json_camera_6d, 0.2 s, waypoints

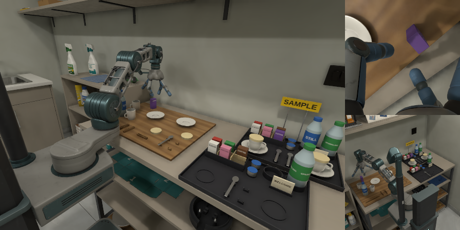R -113 -147 1185, -3 92 38, 63 -28 73, 42, tips 0 -31 158, 124 0 138, 0 30 158, -124 0 139. Base. Camera 1319, 3 -92 -39
{"arm": {"position": [-0.113, -0.147, 1.185], "rotation": [-0.779, -0.260, 0.571, 0.626, -0.277, 0.728], "gripper": 0.042, "thumb": [0.000, -0.031, 0.158], "index": [0.124, 0.000, 0.138], "middle": [0.000, 0.030, 0.158], "ring": [-0.124, 0.000, 0.139]}, "base": [0.000, 0.000, 0.000]}

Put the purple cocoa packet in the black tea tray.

{"arm": {"position": [-0.130, -0.147, 1.209], "rotation": [-0.751, -0.275, 0.601, 0.660, -0.277, 0.698], "gripper": 0.042, "thumb": [0.000, -0.030, 0.158], "index": [0.123, 0.000, 0.138], "middle": [0.000, 0.030, 0.158], "ring": [-0.124, 0.000, 0.138]}, "base": [0.000, 0.000, 0.000]}
